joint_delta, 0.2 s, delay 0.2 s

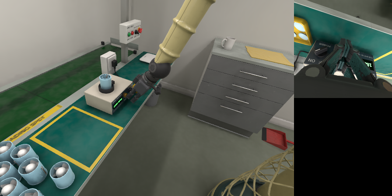R joints 141 26 -24 115 39 14 -30, 640 -635 797, 35 -36 -86, 71 70 0, 0. Torso joints 555. Camera 817 -97 1257, -34 -70 -62, -93 36 10

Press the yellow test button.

R511503504524493519504500
